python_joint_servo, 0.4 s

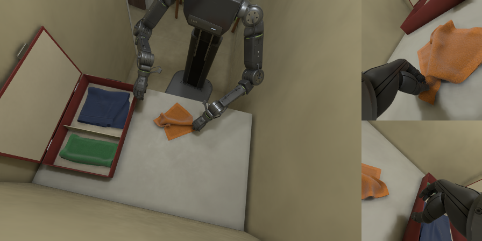R joints 23 29 -28 108 17 -70 27, 563 -170 171, 18 2 -98, 97 14 18, 39, tips 13 13 104, 17 65 106, 3 66 105, -11 64 103, -23 66 92. L joints 29 34 -44 82 45 -47 -2, 557 175 34, 1 0 -100, -85 52 -1, 0, tips 14 -31 105, 18 -44 106, 3 -43 106, -11 -38 102, -23 -40 91. Torso joints 801. Base. Camera 972 133 1097, -36 -5 -93, -39 92 10
right.servo_j([0.404, 0.512, -0.496, 1.893, 0.299, -1.221, 0.479])
right.gripper.move(0.039)
right.move_thumb(0.013, 0.013, 0.104)
right.move_index(0.017, 0.065, 0.106)
right.move_middle(0.003, 0.066, 0.105)
right.move_ring(-0.011, 0.064, 0.103)
right.move_little(-0.023, 0.066, 0.092)
left.servo_j([0.504, 0.589, -0.767, 1.433, 0.783, -0.825, -0.041])
left.gripper.move(0.000)
left.move_thumb(0.014, -0.031, 0.105)
left.move_index(0.018, -0.044, 0.106)
left.move_middle(0.003, -0.043, 0.106)
left.move_ring(-0.011, -0.038, 0.102)
left.move_little(-0.023, -0.040, 0.091)
torso.move(0.801)
base.move(0.000, 0.000, 0.000)

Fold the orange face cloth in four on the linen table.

right.servo_j([0.337, 0.408, -0.571, 1.927, 0.090, -1.239, 0.586])
right.gripper.move(0.019)
right.move_thumb(0.013, 0.024, 0.103)
right.move_index(0.017, 0.058, 0.105)
right.move_middle(0.003, 0.061, 0.105)
right.move_ring(-0.011, 0.063, 0.103)
right.move_little(-0.023, 0.064, 0.092)
left.servo_j([0.505, 0.589, -0.767, 1.433, 0.784, -0.825, -0.042])
left.move_thumb(0.018, -0.068, 0.083)
left.move_index(0.015, -0.020, 0.094)
left.move_middle(0.004, -0.032, 0.099)
